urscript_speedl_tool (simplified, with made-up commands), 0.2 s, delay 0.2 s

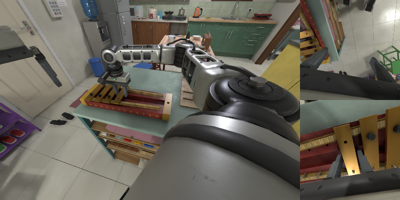R -154 359 416, 1 100 1, -98 0 22, 39. L -287 154 180, 0 100 0, -63 0 -78, 110. Base. Head -51 44. Camera 428, 0 70 71, 100 0 0

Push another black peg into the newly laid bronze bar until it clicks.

right: speedl(in_tool([-0.044, -0.060, -0.093, -0.01, -0.02, 0.00]), a=5)
right: rq_move(165)
left: speedl(in_tool([0.000, 0.000, 0.000, 0.00, 0.00, 0.00]), a=5)
left: rq_move(0)
set_base([0.000, 0.000, 0.00])
set_head([0.00, 0.00])
